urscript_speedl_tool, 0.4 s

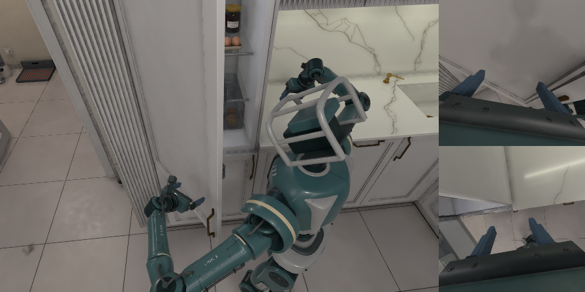R 322 779 1040, -26 93 28, 96 21 19, 70. L -114 943 643, 46 57 68, 82 3 -57, 110. Camera 1145, 0 72 69, 100 0 0

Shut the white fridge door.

speedl(in_tool([0.000, 0.000, 0.000, 0.00, 0.00, 0.00]), a=5) # right
rq_move(93) # right
speedl(in_tool([0.133, 0.017, 0.190, -0.17, 0.07, 0.12]), a=5) # left
rq_move(1) # left
